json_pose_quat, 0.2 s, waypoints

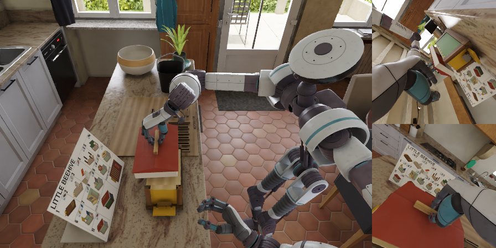R 729 8 1226, 0 0 -100, 99 -12 0, 10, tips 22 40 153, 30 71 155, 6 72 154. L 576 342 1152, 96 -13 24, 15 99 -7, 26, tips 21 -35 153, 29 -81 154, 6 -81 155. Base. Camera 712 767 1986, -12 -74 -66, -99 14 2
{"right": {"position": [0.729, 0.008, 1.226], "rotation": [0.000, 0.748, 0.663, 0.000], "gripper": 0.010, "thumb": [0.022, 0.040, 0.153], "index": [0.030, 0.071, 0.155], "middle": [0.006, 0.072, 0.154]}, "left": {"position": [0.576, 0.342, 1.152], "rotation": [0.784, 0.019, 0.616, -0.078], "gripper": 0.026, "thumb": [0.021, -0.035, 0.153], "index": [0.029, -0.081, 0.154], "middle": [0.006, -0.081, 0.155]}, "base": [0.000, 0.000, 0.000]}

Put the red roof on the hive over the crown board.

{"right": {"position": [0.707, 0.049, 1.220], "rotation": [-0.001, 0.748, 0.664, -0.001], "gripper": 0.000, "thumb": [0.025, 0.062, 0.145], "index": [0.029, 0.056, 0.150], "middle": [0.006, 0.066, 0.151]}, "left": {"position": [0.575, 0.343, 1.152], "thumb": [0.021, -0.034, 0.154], "index": [0.029, -0.080, 0.154]}}
